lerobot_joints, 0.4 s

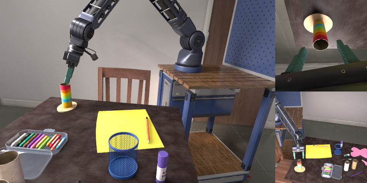R joints -9 45 26 92 -47 37 61, 912 275 152, 33 1 -94, -2 100 0, 73. Camera 760 1106 390, -19 -92 -35, -98 19 4
{"j1.pos": -8.9, "j2.pos": 45.1, "j3.pos": 26.3, "j4.pos": 92.4, "j5.pos": -47.3, "j6.pos": 36.5, "j7.pos": 60.8, "grip.pos": 66}

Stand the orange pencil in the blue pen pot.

{"j1.pos": -5.2, "j2.pos": 41.9, "j3.pos": 34.5, "j4.pos": 99.5, "j5.pos": -47.7, "j6.pos": 34.9, "j7.pos": 49.7, "grip.pos": 30}
